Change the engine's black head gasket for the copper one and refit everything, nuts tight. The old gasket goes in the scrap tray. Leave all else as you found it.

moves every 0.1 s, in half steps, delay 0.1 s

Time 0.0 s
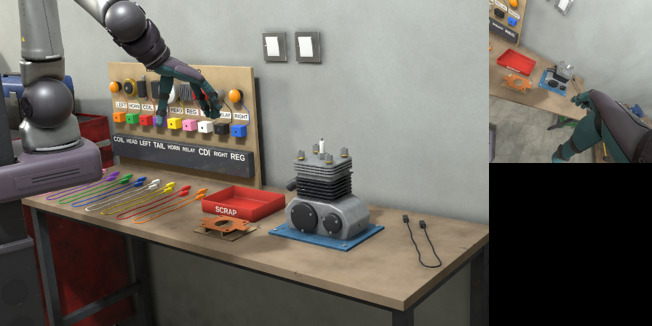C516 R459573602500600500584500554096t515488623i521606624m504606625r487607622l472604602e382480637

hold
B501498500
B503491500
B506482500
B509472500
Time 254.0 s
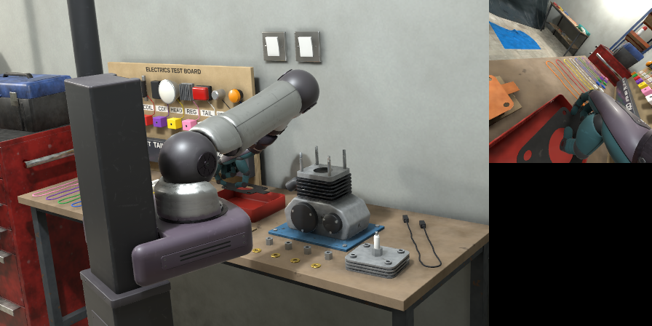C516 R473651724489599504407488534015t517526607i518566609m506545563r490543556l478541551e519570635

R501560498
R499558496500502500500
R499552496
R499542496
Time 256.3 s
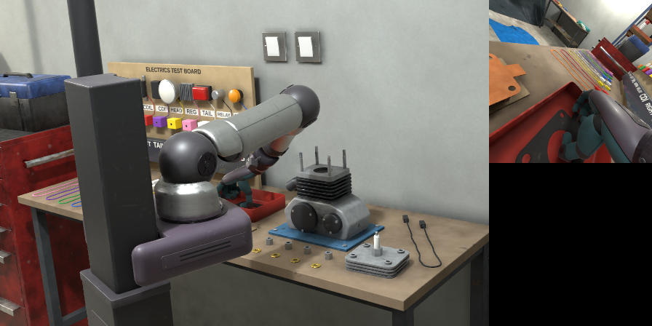C516 R474665724489599504407488536028t516516607i516574608m506544574r490540566l479539559e520579637

R495426489t500501500i500502500e508458483
R491420473499498498500
R479430444499498496500i500501500
R467452405498496492500
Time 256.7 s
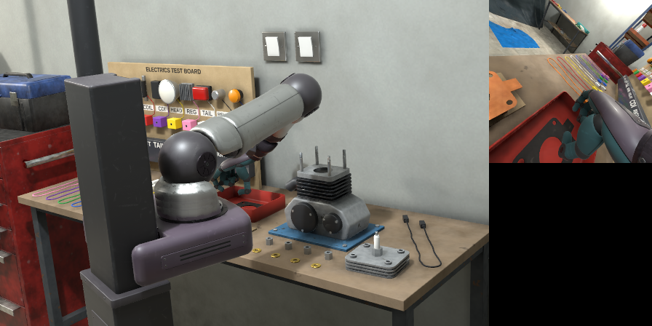C516 R473654722489599504407488535027t516518607i516576608m506544574r490540566l479539560e521572635

R454476374497496490500
R449492354495496489500
R448500350494496487500
R447506355494494487500
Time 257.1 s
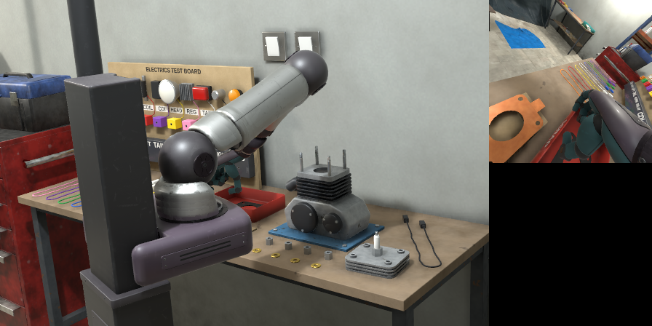C516 R466650703494600502406494534027t516517607i516576608m506544574r490540566l479539560e524558626

R455516377
R469530413498496494500
R485532450
hold
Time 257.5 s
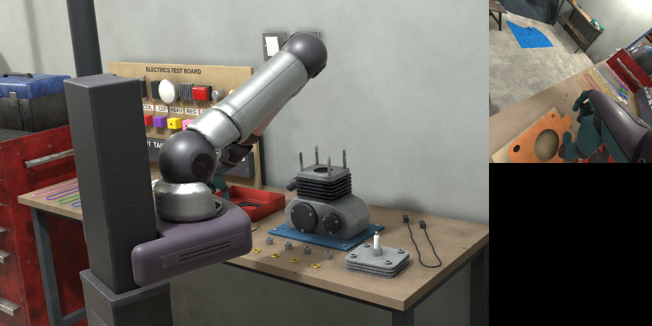C516 R460653685500600501405500532027t516517607i516576608m506544574r490540566l479539560e523548619

hold
hold
hold
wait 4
R499514498
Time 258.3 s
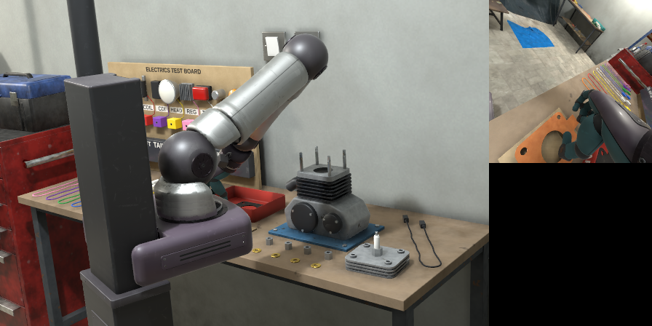C516 R459655684500600500405500531027t516517607i516576608m506544574r490540566l479539560e524549619

R500528500
R500542500
R499544498
R499538496
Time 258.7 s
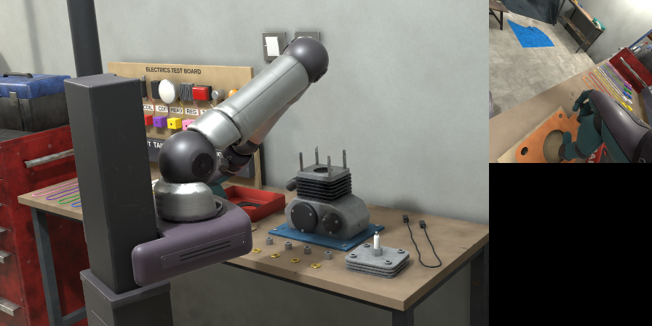C516 R459658684500600500405500531027t516517607i516576608m506544574r490540566l479539560e524552621

R501526498t501506500i501494500
R499514498t501513500i501488500
R499506498i501488500
Ri501489500
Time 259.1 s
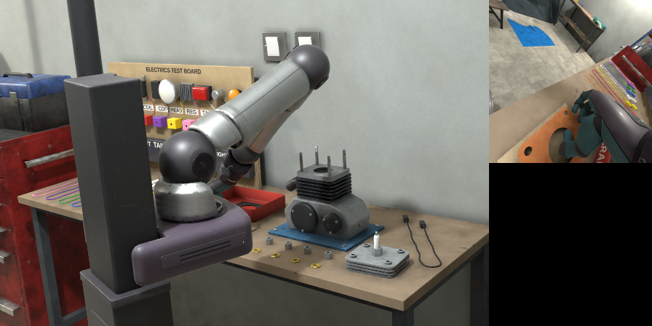C516 R460664684500600500405500531019t517523607i517570608m506544574r490540566l479539560e525555622

Rt499497499i500499499
Ri501497498m500500498r500500498l500501498
Rt500499498m500500497r500500497l500500497
Rt501503499i501496499m500500497r500500497
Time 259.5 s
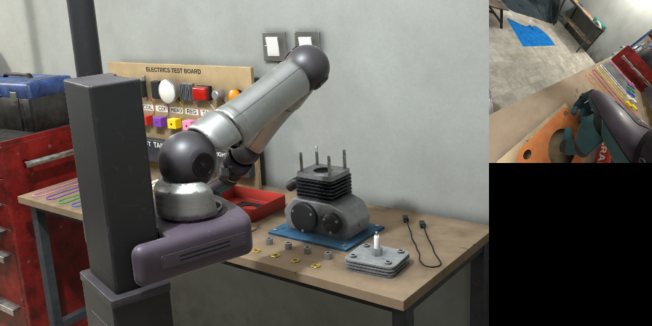C516 R459664684500600500405500531017t516523607i517566607m506544574r490540566l479539559e525555623

Rm500500497r500500497l500500498
Rm500500497l500501498
Rm500500497r500501498
Rl500501498
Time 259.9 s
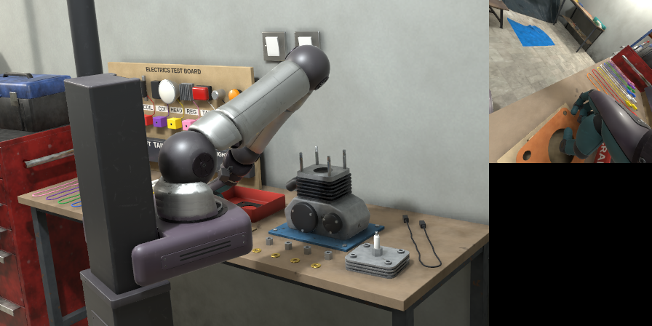C516 R460664684500600500405500531016t517524607i518566607m506544570r490540562l479539556e525555623

Ri500496499r500501498
R499498498
R499492498
R499488498
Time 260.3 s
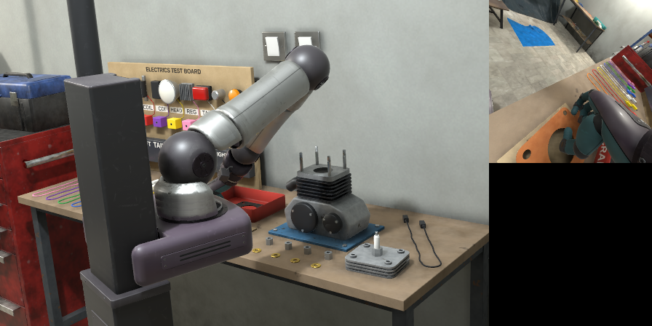C516 R459664684500600500405500531015t517525607i517566607m506544568r490541560l478540554e525555623

R499482498
R499476496
R499468498
R499468498
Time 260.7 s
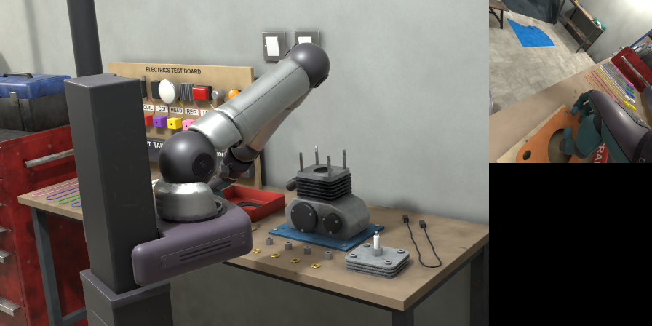C516 R459661684500600500405500531015t518524607i517566607m506544568r490541560l478540554e524554622

R499476498t500503498i501495499m500500498r500501499
Rt500504497l500501499
Ri501494498m500500497r500501498l500501498
hold
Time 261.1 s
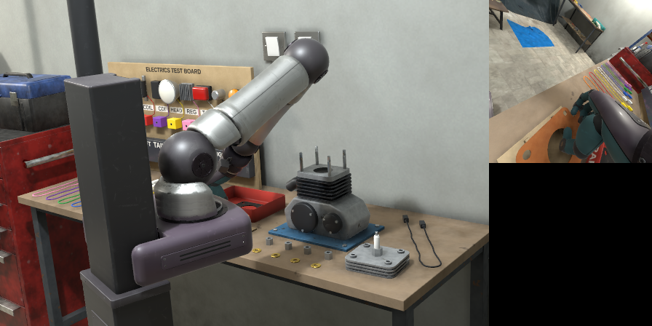C516 R459658684500600500405500531015t518525607i518566608m506544566r490542559l478541553e524551620

R499498498499500498500t499504497m500501498r499501498l500500498
hold
hold
R499476496
